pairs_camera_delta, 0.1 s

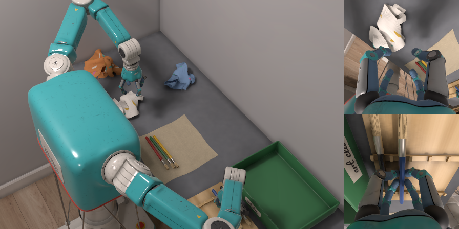R 204 351 1621, -2 64 77, -97 -19 13, 17, tips 0 -15 122, 16 0 122, 0 16 122, -15 0 122. L -164 -110 1820, -1 66 75, 84 -41 36, 59, tips 0 37 123, 36 0 123, 0 -36 123, -36 0 123. Base. Camera 1484, 2 -65 -76

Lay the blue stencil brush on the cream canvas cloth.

R: position x=-2 y=-7 z=-9 rotation rx=-0.1 ry=+0.1 rz=-0.1 grip=-15 thumb thumb_x=+0 thumb_y=+5 thumb_z=-3 index index_x=-10 index_y=+0 index_z=-5 middle middle_x=+0 middle_y=-8 middle_z=-3 ring ring_x=+8 ring_y=+0 ring_z=-4 | L: position x=+0 y=+0 z=+0 grip=+1 thumb thumb_x=+0 thumb_y=+0 thumb_z=+0 index index_x=+1 index_y=+0 index_z=+0 middle middle_x=+0 middle_y=-1 middle_z=+0 ring ring_x=-1 ring_y=+0 ring_z=+0 | base forward=+0 left=+0 turn_left=+0.0
